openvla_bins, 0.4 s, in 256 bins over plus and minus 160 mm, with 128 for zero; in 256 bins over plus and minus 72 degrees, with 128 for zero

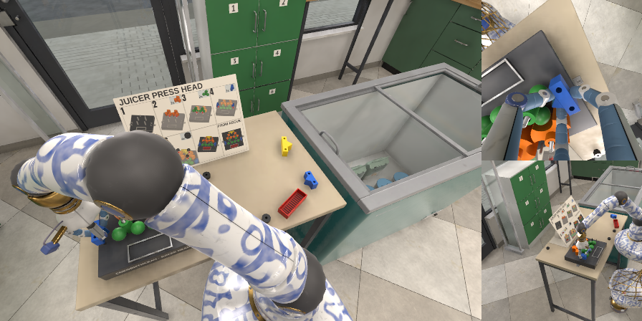R -392 192 613, -3 65 76, -77 -50 39, 21, tips 0 -18 144, 19 11 146, -14 8 144. Base. Head -21 51. Camera 692, 0 -63 -78

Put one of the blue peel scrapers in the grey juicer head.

128 130 131 128 128 128 12 128 128 128 128 128 128 128 128 128 128 128 128 128 128
